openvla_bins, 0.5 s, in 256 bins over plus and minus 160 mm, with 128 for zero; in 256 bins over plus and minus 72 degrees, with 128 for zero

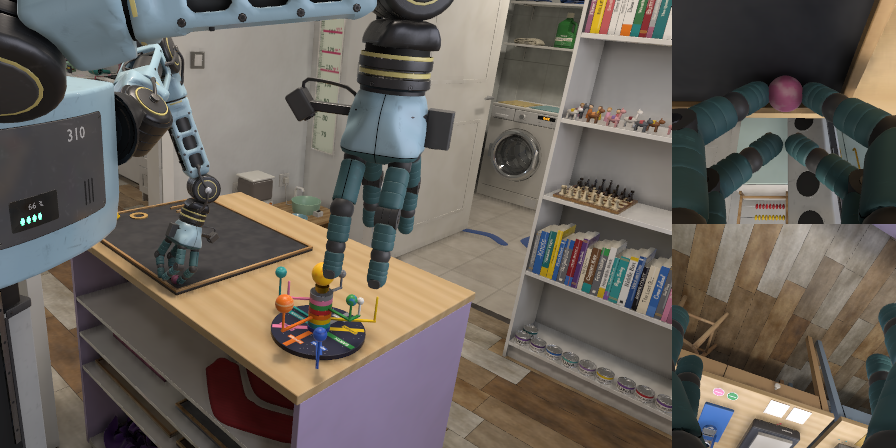R 34 14 493, -9 93 35, 29 -31 90, 112, tips 19 -66 131, 19 66 131, -19 66 131, -19 -66 131. L -386 121 1263, -36 93 3, 73 30 -62, 17, tips 18 17 130, 19 -16 129, -19 -8 127, -19 9 127. Base. Camera 1400, 9 -93 -35

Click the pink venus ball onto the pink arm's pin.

128 128 128 128 128 128 255 128 128 128 128 128 128 128 128 128 128 128 128 131 98 116 128 128 128 5 128 129 129 128 127 129 128 126 130 128 130 129 128 128 128
